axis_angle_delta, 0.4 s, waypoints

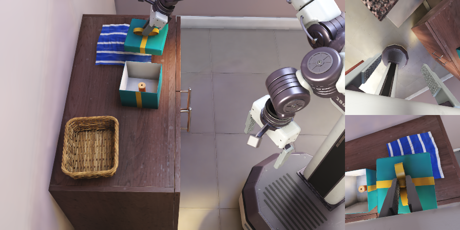R 411 -706 930, 41 -28 -87, -56 -83 1, 17. L 444 -43 1130, 0 0 -100, 0 -100 0, 104. Camera 883 216 1975, -30 -45 -84, -84 54 1

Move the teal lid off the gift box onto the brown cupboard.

right position: 0.1 -0.1 -7.7; rotation: 0.06 -0.10 0.99 3.3; gripper: 1.1
left position: 0.0 -0.1 0.0
